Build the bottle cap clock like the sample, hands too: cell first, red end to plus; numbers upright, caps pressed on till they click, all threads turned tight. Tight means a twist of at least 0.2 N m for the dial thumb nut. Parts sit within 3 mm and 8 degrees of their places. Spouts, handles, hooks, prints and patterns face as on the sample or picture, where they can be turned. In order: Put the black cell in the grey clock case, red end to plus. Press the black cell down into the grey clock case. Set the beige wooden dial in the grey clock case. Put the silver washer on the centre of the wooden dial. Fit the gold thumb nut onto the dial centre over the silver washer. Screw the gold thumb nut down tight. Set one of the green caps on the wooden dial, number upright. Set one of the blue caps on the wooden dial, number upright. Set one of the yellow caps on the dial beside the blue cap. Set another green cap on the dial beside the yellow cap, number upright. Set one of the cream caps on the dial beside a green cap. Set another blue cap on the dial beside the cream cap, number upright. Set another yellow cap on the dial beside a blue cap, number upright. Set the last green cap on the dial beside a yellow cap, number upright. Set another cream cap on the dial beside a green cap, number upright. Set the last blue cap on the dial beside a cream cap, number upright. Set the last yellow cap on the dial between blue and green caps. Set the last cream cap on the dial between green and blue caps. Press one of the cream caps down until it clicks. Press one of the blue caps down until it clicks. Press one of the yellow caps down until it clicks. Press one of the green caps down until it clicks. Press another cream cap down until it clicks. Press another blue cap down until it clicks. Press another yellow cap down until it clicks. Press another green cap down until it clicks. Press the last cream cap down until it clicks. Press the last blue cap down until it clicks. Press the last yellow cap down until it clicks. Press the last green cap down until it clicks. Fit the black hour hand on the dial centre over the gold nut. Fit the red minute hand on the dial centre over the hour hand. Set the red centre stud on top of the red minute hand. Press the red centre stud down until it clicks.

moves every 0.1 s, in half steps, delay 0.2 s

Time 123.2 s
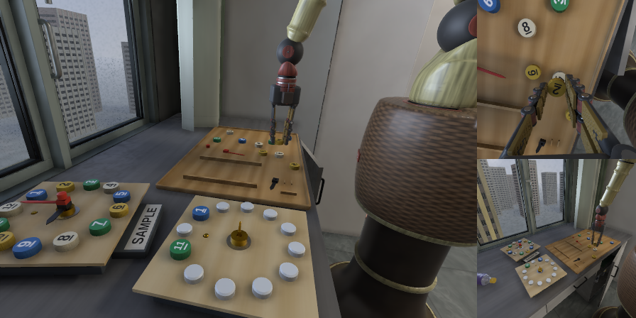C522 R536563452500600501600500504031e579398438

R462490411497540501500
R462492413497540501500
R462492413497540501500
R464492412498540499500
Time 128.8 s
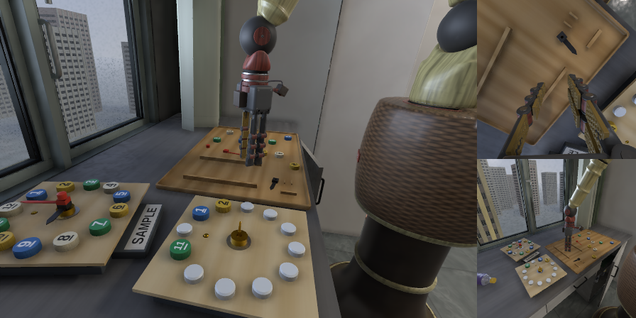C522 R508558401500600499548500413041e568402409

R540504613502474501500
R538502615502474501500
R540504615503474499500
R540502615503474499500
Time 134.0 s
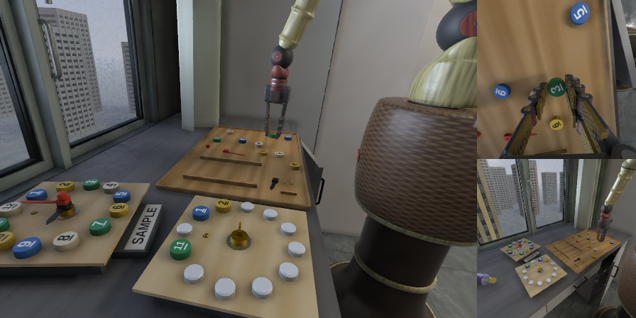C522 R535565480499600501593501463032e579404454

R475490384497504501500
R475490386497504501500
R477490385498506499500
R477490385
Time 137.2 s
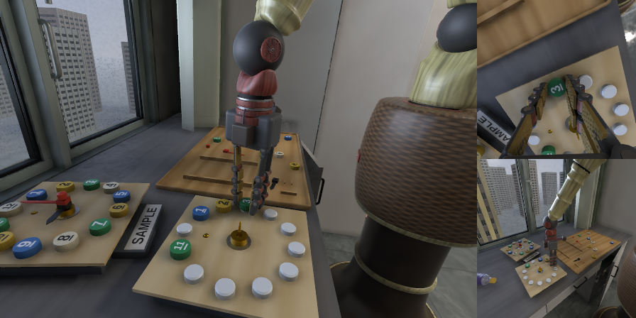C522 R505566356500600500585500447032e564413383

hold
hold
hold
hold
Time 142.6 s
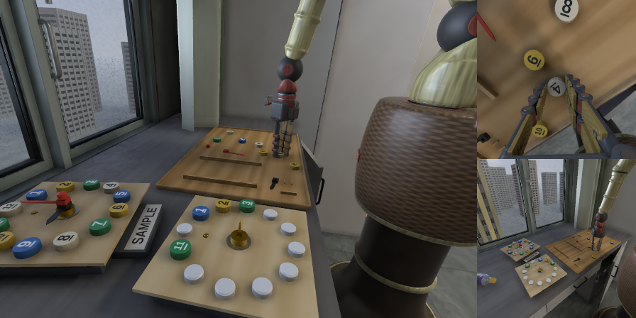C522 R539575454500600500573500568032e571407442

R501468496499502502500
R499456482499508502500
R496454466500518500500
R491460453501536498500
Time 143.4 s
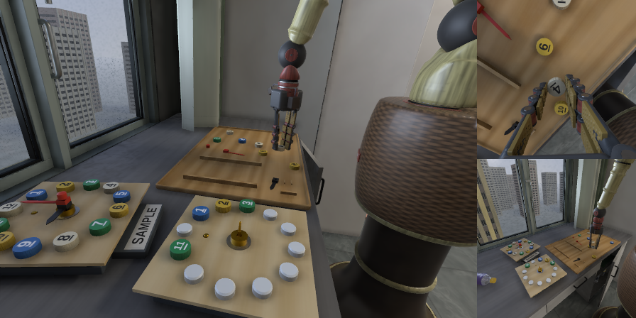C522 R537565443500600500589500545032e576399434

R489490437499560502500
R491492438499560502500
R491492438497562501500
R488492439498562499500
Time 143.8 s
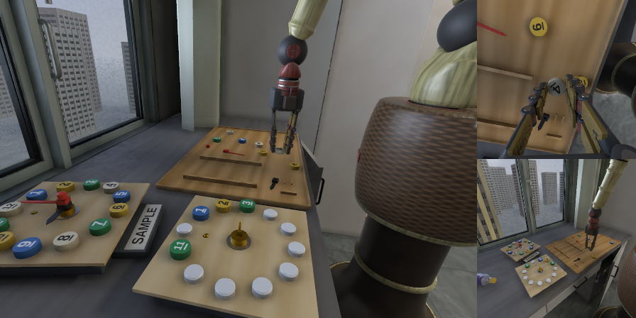C522 R534563430500600501600500505032e576397426

R488490439498560499500
R488492439499560502500
R489492437499560502500
R489492437497560501500
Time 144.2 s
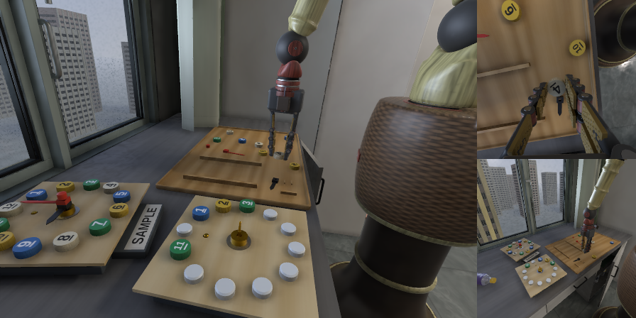C522 R531562417500600501593500462032e575397418

R489490437498560499500
R491492438498560499500
R489492437500560500500
R488490439499560502500
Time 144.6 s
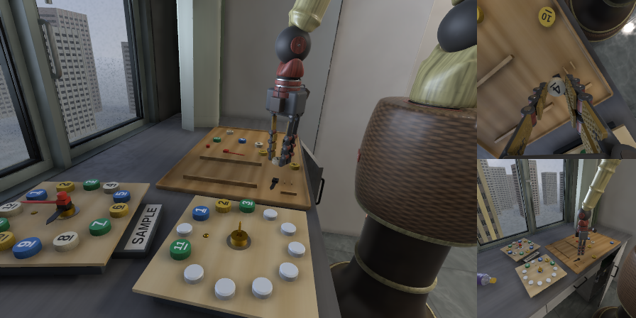C522 R528561404500600501568500427032e575397410

R488490439499560502500
R491490438497560501500
R489492437498560499500
R488492439498560499500
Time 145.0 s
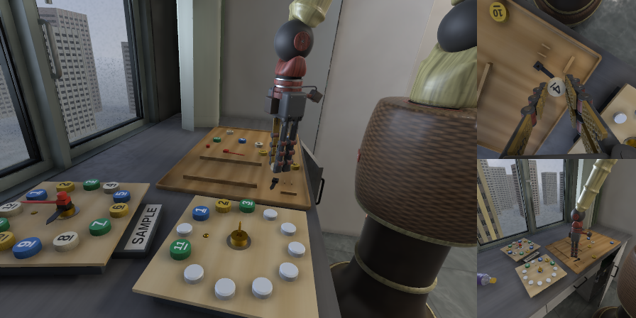C522 R525559391500600501532501405032e575397403

R488492439498560499500
R491490438499560502500
R491490438499560502500
R489490437499560502500
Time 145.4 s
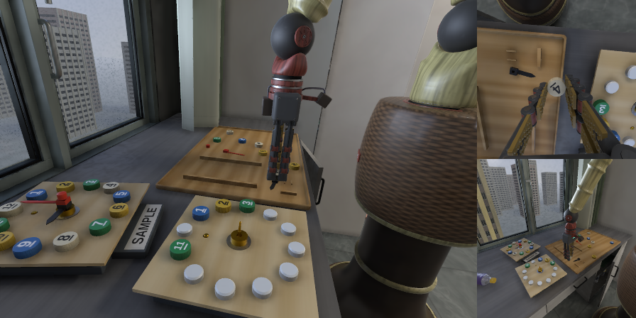C522 R523558378501600501489501401032e574399396

R488492439498560499500
R488494439498560499500
R488498439497558501500
R491504438500550500500
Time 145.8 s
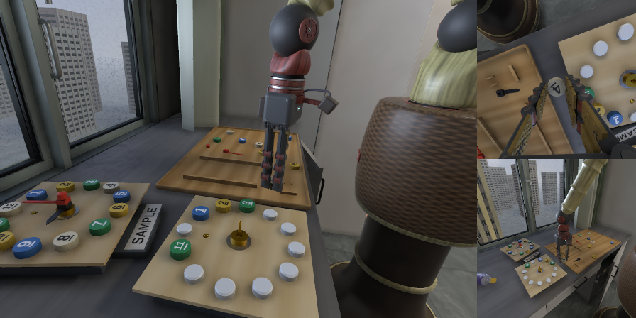C522 R520557365500600501449501414032e574400389

R491508442500540500500
R495514459499526502500
R498518478
hold
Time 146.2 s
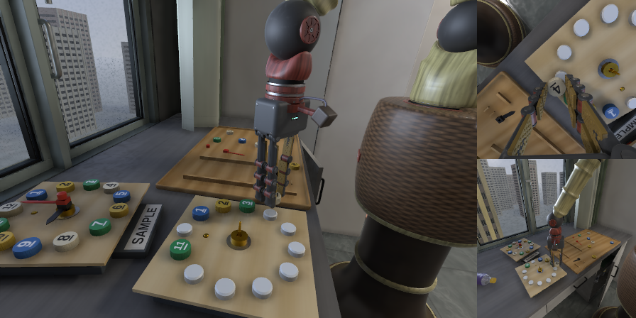C522 R517559352501600501424501435032e572404382

R502500501498500499500
hold
hold
R502508501500502500500
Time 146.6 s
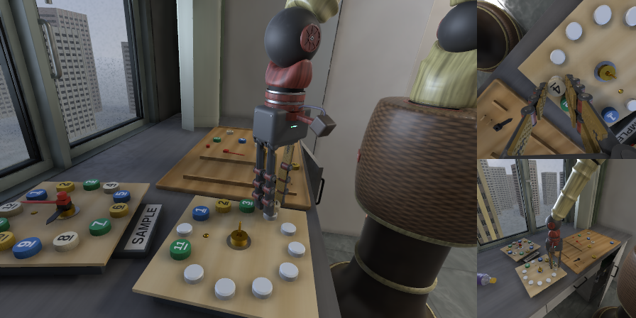C522 R517561350500600500422500437032e571406380

R502516501
R504520501
R502516501499500502510
R504508501499500502509
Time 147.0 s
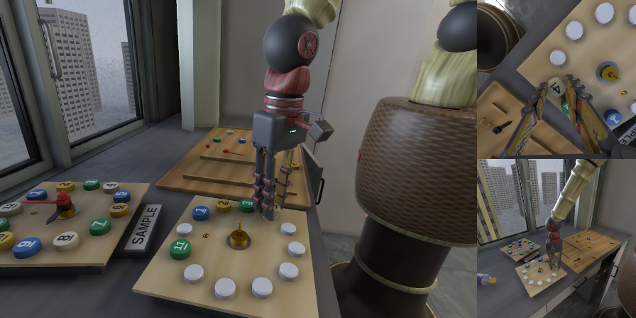C522 R517564350501600500422501438032e570408380

hold
hold
R502498501
hold
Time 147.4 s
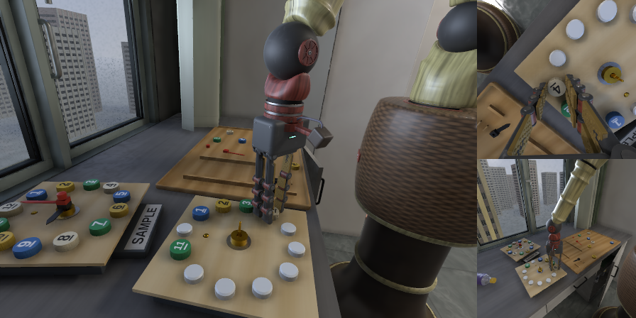C522 R517566350500600500422500438034e569409379

hold
hold
R503482503
R505466509
R510452528
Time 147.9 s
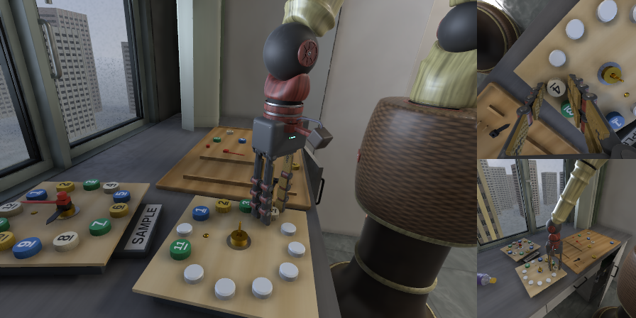C522 R517566350500600500421500438041e569409379

R517452554
R522464584
R529480604
R532494612
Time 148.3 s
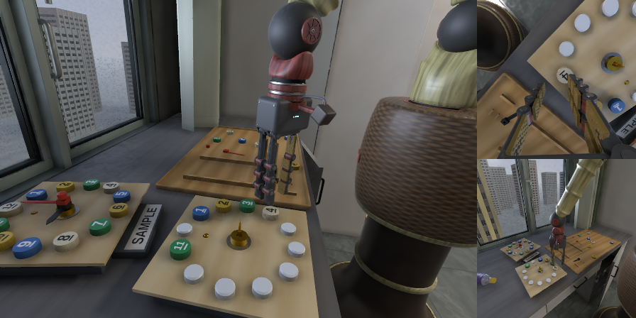C522 R519557358500600499422499438041e573403384

R530500612
R532504614503500499500
R532502614
R532502614
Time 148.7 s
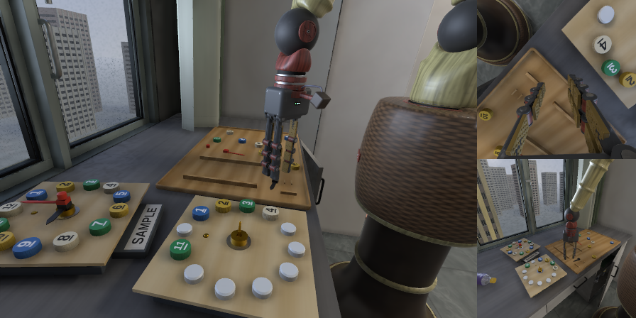C522 R525557381500600499421499438041e576397396

R532502614
R532502614
R532502614
R532504614
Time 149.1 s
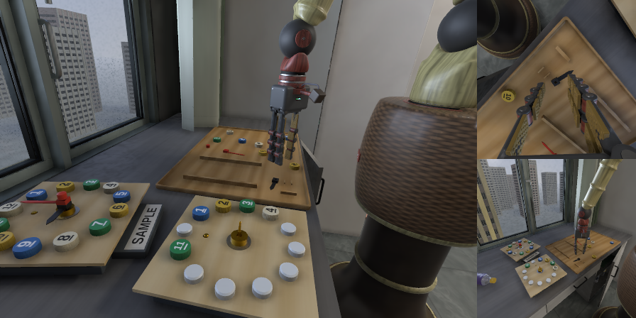C522 R531558404500600499421500438041e578395409

R531504616
R529502615502498501500
R532502614
R532502614
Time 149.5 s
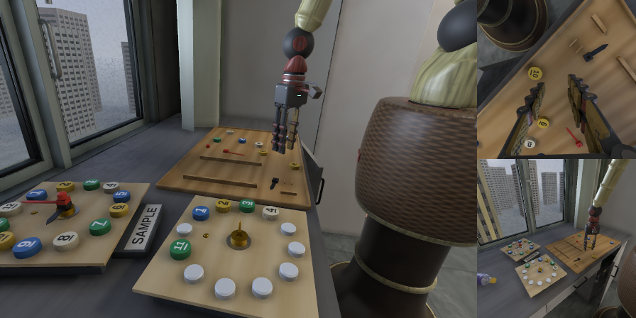C522 R537559428500600499422500438041e580394422

R531504616
R529504615
R531504616
R531502616
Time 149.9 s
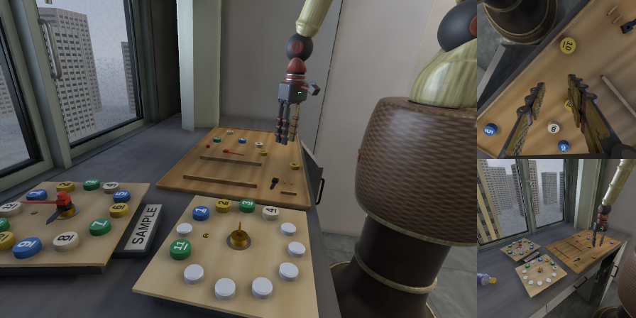C522 R543560451500600499422499437041e583394436

R531502616
R529502615
R529504615
R529504615
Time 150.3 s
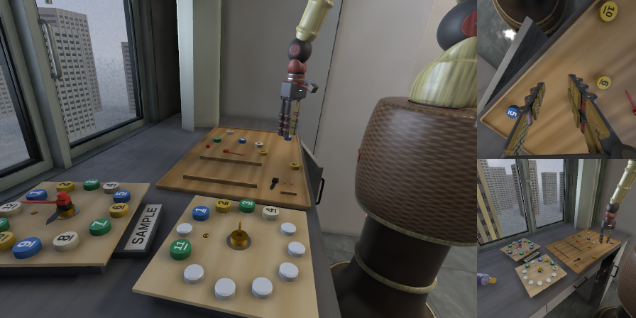C522 R549561474500600499422499437041e586396450

R530508612
R525514598
R521522582503498499500
R513524553
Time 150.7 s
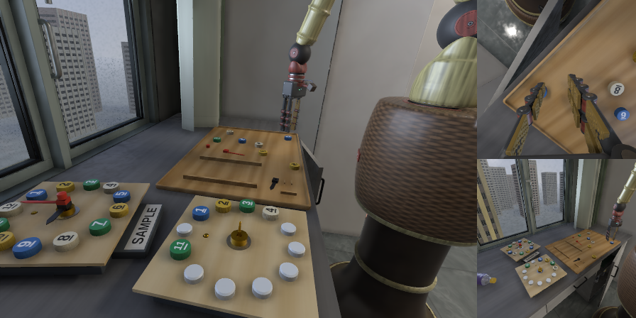C522 R555563497500600499422499437041e590399464

R507522526
R501512507
hold
hold
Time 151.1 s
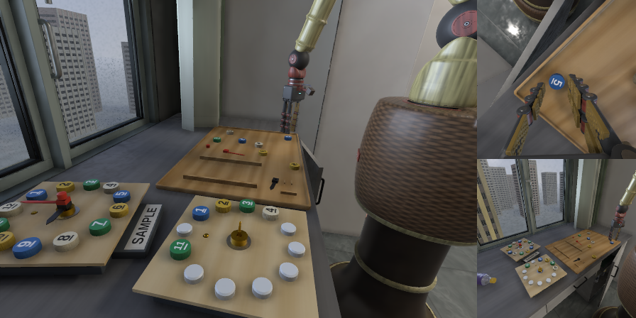C522 R558568507500600499423500437041e591405472

hold
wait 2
R500498496
hold
hold
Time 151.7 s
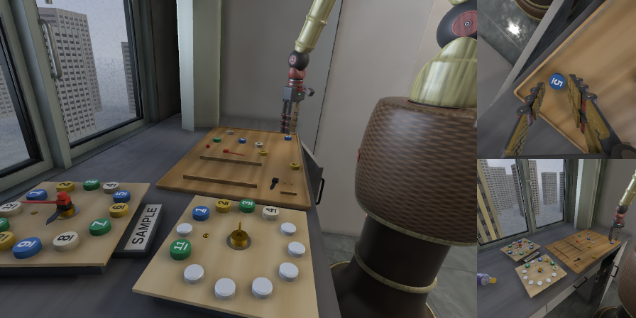C522 R557568507500600500423500437041e590405472

hold
R501512498
R500528500
R503536499
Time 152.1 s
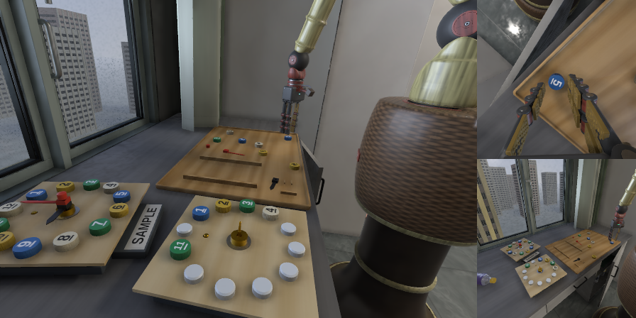C522 R557568507500600500423500437041e590405472

R500530500
R503516499
R501502498
hold
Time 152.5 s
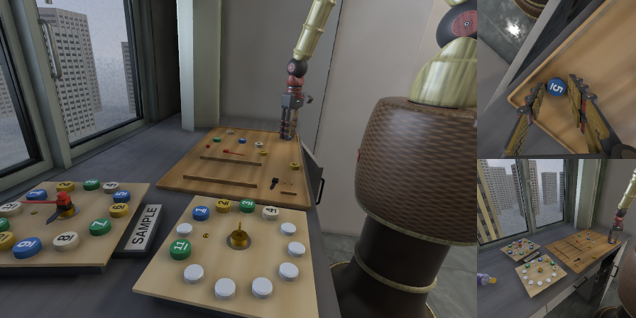C522 R557576507501600500423500437041e587410475

R501496498500500500488
hold
hold
hold
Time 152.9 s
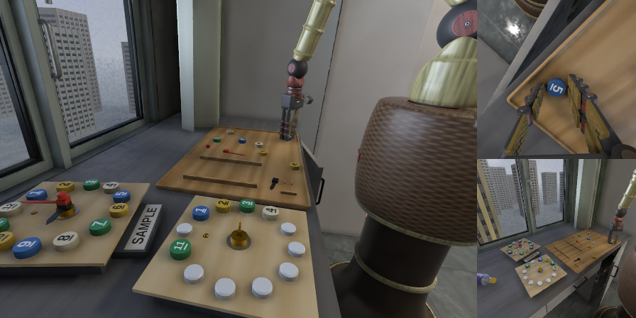C522 R557576507500600500423500437041e587411475

hold
hold
hold
hold
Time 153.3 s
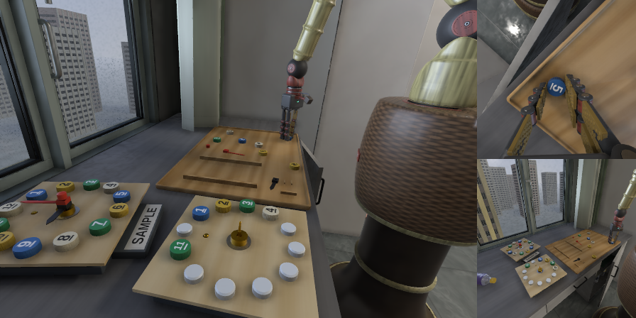C522 R557576507500600500423500437032e587411475

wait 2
R501484496
R499468491
R496452473502502501500
R491446447500504500500
R487456415500506500500
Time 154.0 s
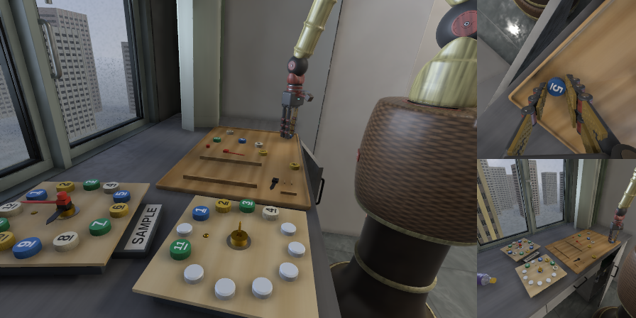C522 R557572506500600500422500437032e588409474

R482468396498506499500
R479482386498506499500
R477488387498508499500
R479494386497508501500
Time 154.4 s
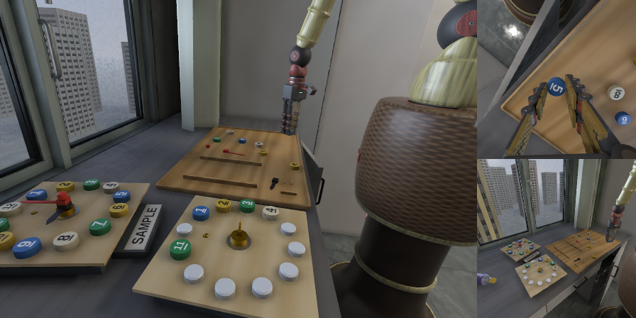C522 R554564489500600501420501440032e588400462

R479494386497508501500
R481492387497508501500
R479492386497508501500
R479492386497508501500
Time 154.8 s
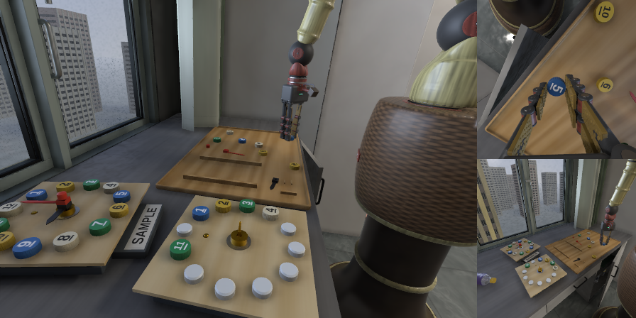C522 R549563466501600501417501445032e585397448

R479492386497510501500
R479492386497510501500
R481492387497508501500
R480492389497508501500
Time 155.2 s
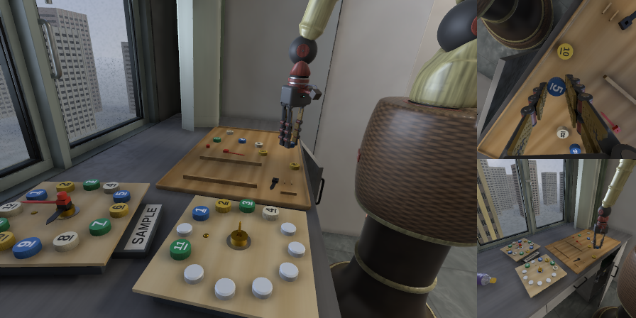C522 R544562442500600501413501450032e582395434

R480492389498508499500
R478492388498508499500
R478490388497508501500
R477490387497508501500
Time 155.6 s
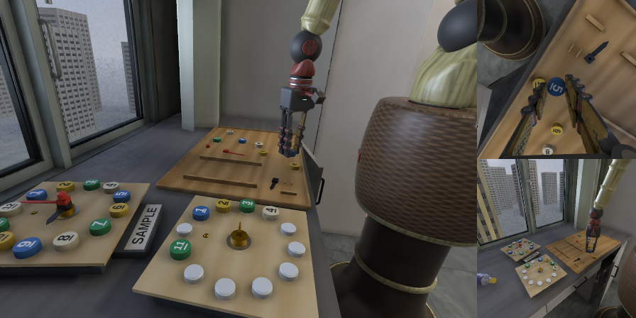C522 R540560419501600502411501455032e580394420

R479492386496508500500
R479492386496508500500
R478492388497508501500
R478492388498508499500
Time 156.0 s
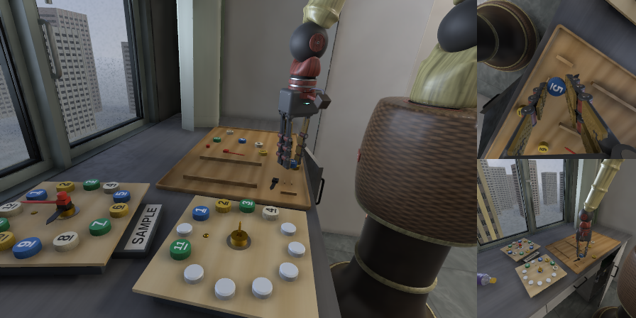C522 R535559395500600501408501460032e579395406

R478492388498510499500
R477490385497510501500
R477490385497508501500
R478494388497508501500
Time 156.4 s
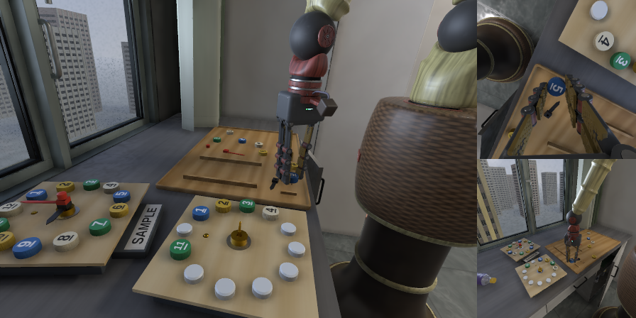C522 R531558372501600501406501466032e579397393

R480498390497508501500
R481504402497506501500
R485512420498506499500
R490518451
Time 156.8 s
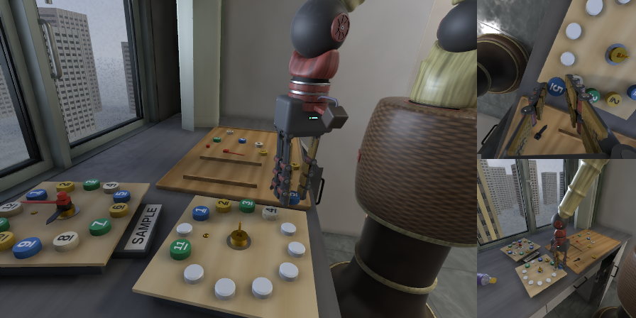C522 R526558349500600501404500471032e578401381

R497518475
R500510494497500501500
R502502501
hold
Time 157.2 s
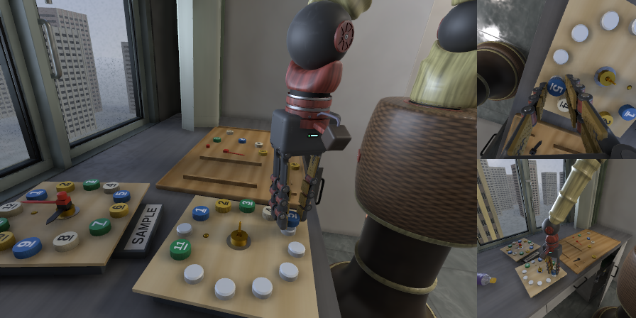C522 R524562340501600501404501473032e575406374

hold
hold
hold
hold
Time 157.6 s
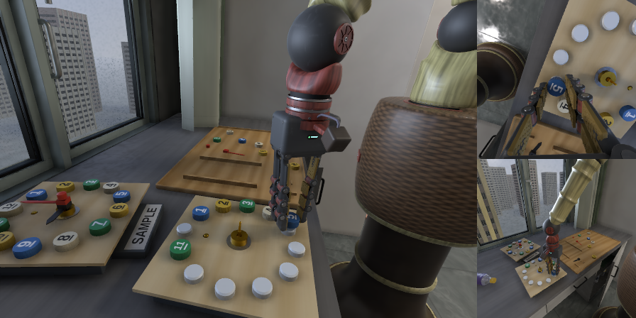C522 R524562340501600500404501473032e575407374

R503494503
hold
R504496501
hold
hold
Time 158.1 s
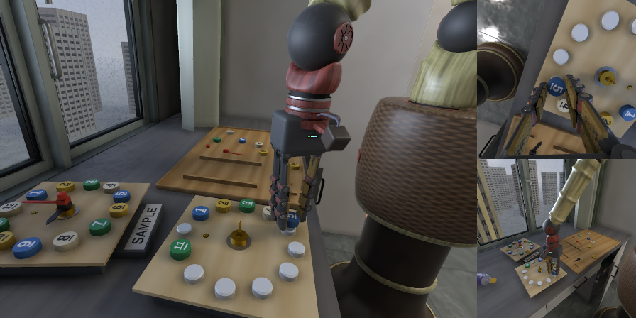C522 R524562340500600500404500473032e575406375

R502506501
R502516501500498500500
R504520501
R502516501499500502510
R502508501499500502509
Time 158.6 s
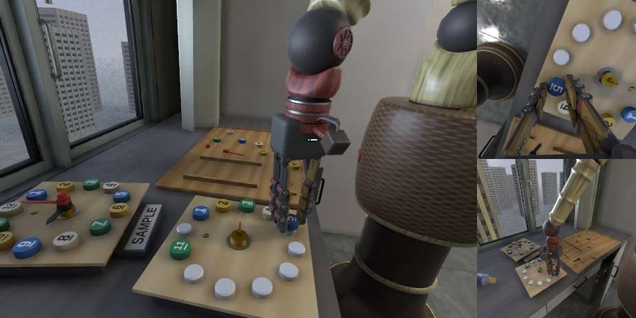C522 R524564340501600500404501473032e574408374

hold
hold
hold
hold
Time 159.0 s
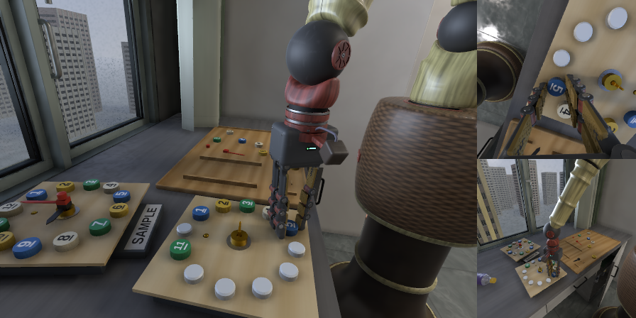C522 R524566340500600500404500472036e573410373

hold
hold
R503480503
R503466510
R502452531
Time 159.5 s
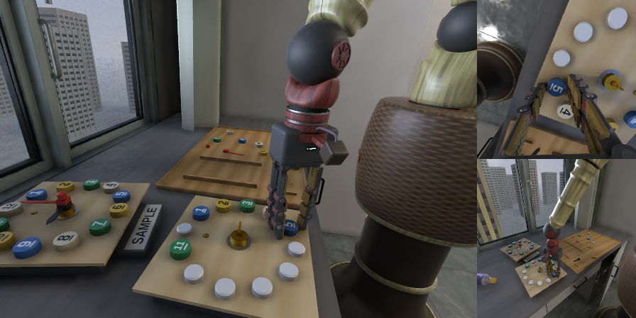C522 R524566340500600500404500472041e573410373

R506454561
R503466590
R503484611501498498500
R503498622
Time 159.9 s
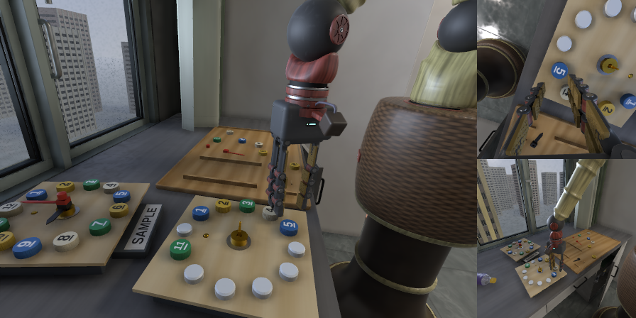C522 R524558348500600500404500472041e577403379

R503502622
R503504620502498501500
R503504620
R503504622502498501500
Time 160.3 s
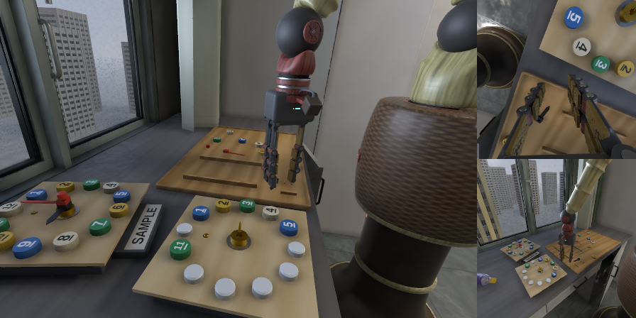C522 R524558373501600499404501471041e576399392

R503504622502498501500
R501504621
R503506622502498501500
R503504622
